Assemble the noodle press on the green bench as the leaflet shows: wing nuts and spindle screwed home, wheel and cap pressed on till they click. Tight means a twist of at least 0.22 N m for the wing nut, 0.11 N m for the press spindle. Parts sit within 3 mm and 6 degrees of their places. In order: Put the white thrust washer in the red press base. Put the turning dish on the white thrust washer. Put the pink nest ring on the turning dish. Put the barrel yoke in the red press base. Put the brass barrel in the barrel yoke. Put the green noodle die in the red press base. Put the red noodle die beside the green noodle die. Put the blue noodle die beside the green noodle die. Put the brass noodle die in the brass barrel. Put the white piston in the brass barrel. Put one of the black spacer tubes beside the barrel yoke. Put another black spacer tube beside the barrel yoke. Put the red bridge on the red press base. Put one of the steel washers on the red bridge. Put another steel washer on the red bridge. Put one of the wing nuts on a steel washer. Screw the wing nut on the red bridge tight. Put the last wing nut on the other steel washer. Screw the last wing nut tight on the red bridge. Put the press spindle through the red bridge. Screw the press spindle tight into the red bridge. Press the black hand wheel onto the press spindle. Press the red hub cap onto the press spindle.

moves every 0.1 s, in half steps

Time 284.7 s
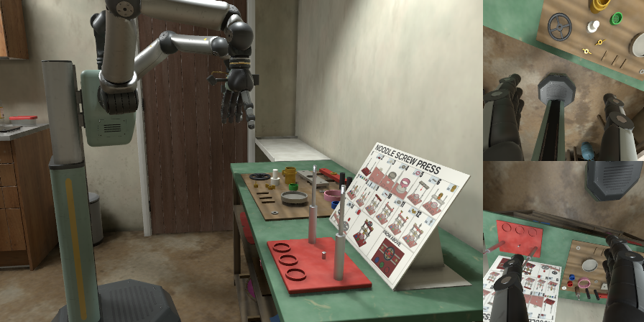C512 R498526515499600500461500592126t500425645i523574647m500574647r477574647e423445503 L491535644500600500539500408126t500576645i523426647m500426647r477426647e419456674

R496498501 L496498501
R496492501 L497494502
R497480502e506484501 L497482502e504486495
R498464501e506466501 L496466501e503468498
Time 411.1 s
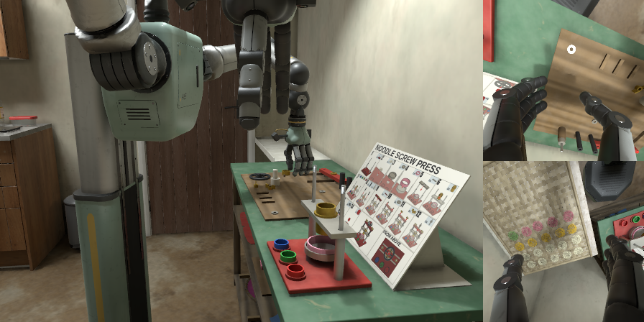C512 R503504351499600501516500599126t500425645i523574647m500574647r477574647e434423381 L546571550500600500463500593052t500535645i523466647m500466646r477466646e522469613

B499510517
B498516529
B498517531
B499511519
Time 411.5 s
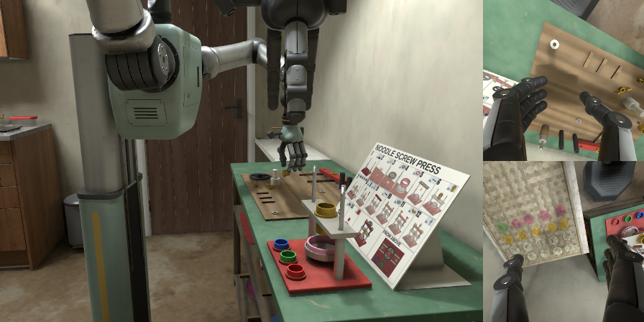C512 R515503365499600500508500600126t500425645i523574647m500574647r477574647e443423387 L542571566500600500456500590052t500535645i523466647m500466646r477466646e514469625

hold
hold
hold
hold
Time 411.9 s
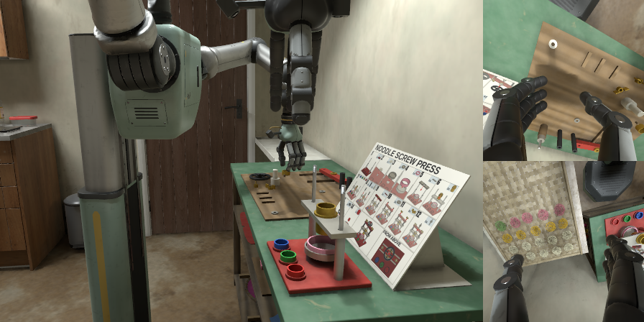C512 R515504363499600501508499600126t500425645i523574647m500574647r477574647e444423388 L542571565500600500456500590052t500535645i523466647m500466646r477466646e513469626

hold
hold
hold
hold
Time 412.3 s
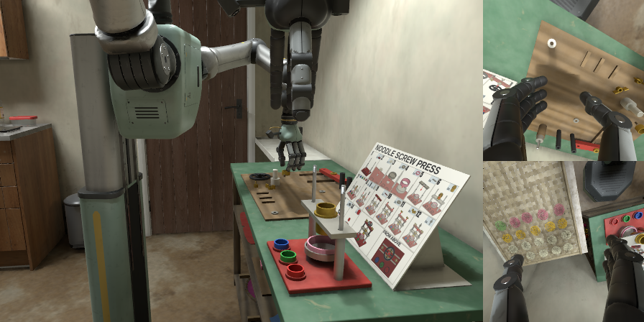C512 R515504364499600500508500600126t500425645i523574647m500574647r477574647e444423388 L542571566500600500455500590052t500535645i523466647m500466646r477466646e513469626

hold
L500500523
L502502553
L506506585500496500500
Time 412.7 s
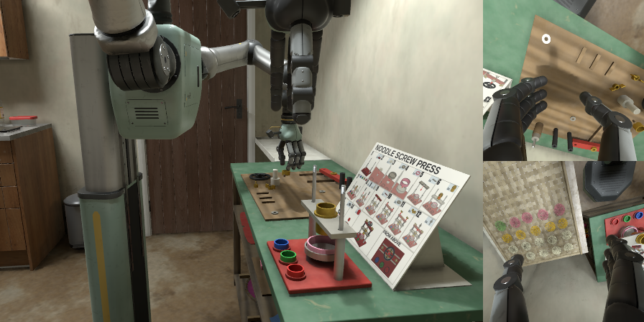C512 R515504364499600501508499600126t500425645i523574647m500574647r477574647e444423388 L543571573500600500455500589052t500535645i523466647m500466646r477466646e509470630

L511508607500494500500
L511510617500490500500e432520549
L512510619500488500500
L512510619500484500500
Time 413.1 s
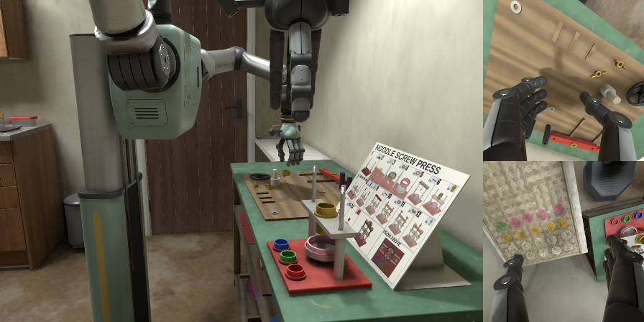C512 R515504364499600500508500600126t500425645i523574647m500574647r477574647e444423388 L546573596500600500449500586052t500535645i523466647m500466646r477466646e494476641

L511512617500482500500
L512514616502480499500
L513516620503478500500
L512516619503478500500
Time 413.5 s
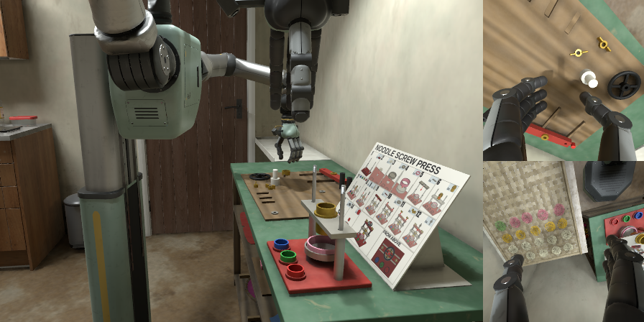C512 R515504364499600500508500600126t500425645i523574647m500574647r477574647e444423388 L549577625499600499435500576052t500535645i523466647m500466646r477466646e484482646

L512520616502478499500
L512524616502480499500
L512528616502482499500
L513532613502484499500
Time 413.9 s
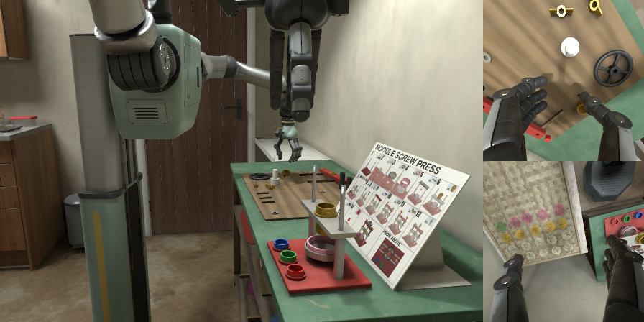C512 R515504364499600500508500600126t500425645i523574647m500574647r477574647e444423388 L552583651499600499425500566052t500535645i523466647m500466646r477466646e483484647

L513536610502486499500e538518487
L511536602503490498500e541524482
L510534590503494498500e548528481
L508530571e550526477
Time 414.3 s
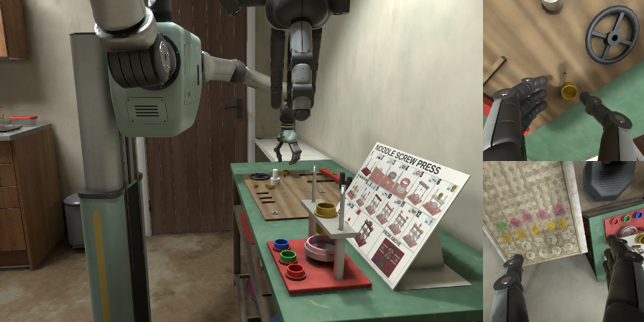C512 R515504364499600500508500600126t500425645i523574647m500574647r477574647e444422388 L555592673500600499420500560052t500535645i523466647m500466646r477466646e492488643

L505524554
L504514535
L501510522
hold
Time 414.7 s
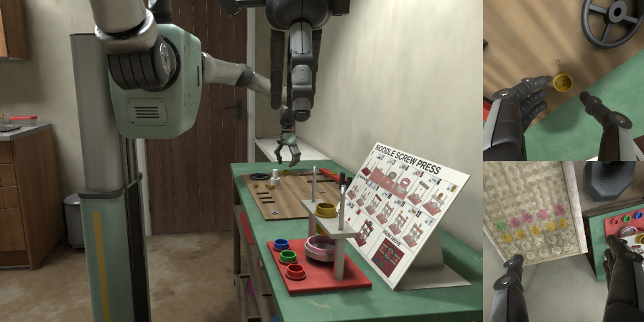C512 R515504364499600500508500600126t500425645i523574647m500574647r477574647e444423388 L556595680500600500420500560052t500535645i523466647m500466646r477466646e500493639

hold
L499498498
hold
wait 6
L498498497
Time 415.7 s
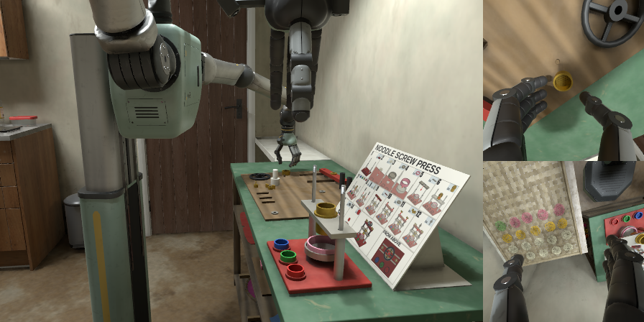C512 R515504364499600500508500600126t500425645i523574647m500574647r477574647e444423388 L556596680500600500420500561052t500535645i523466647m500466646r477466646e500493639

hold
L496498498
hold
hold
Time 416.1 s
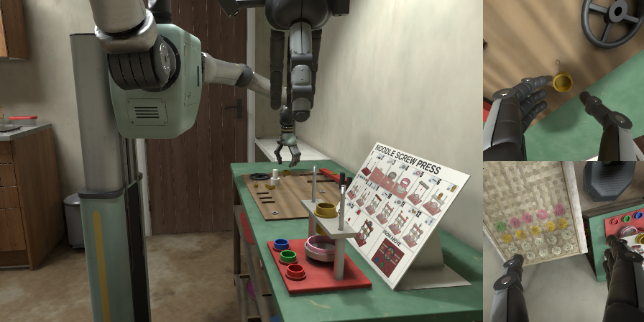C512 R515504364499600500508500600126t500425645i523574647m500574647r477574647e444423388 L555596680500600500420500561052t500535645i523466647m500466646r477466646e499493639

hold
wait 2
L496512495500494500500
L495528494500490500500
L495536494500490500500
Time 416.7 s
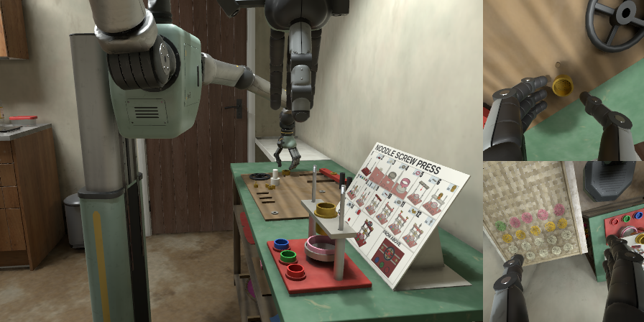C512 R515504364499600500508500600126t500425645i523574647m500574647r477574647e444423388 L555600679500600500418500557052t500535645i523466647m500466646r477466646e500495638

L496534495500492500500t500498500i500502500m500501500r500501500
L498524497t500495500i500505500m500505500r500505500
L497514500t500491500i500509500m500508500r500508500
Lt500495500i500505500m500510500r500510500
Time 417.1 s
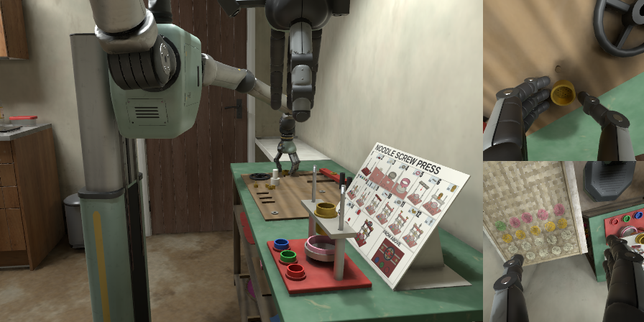C512 R515504364499600500508500600126t500425645i523574647m500574647r477574647e444423388 L555605679500600500416500554042t500530645i523472647m500471646r477471646e501498637

Lt500495500i500505500m500504500r500504500
Lt500495500i500505500m500504500r500504500
Lt500499500i500505500m500499500r500504500
Lt500496499i500501500m500503500r500502500
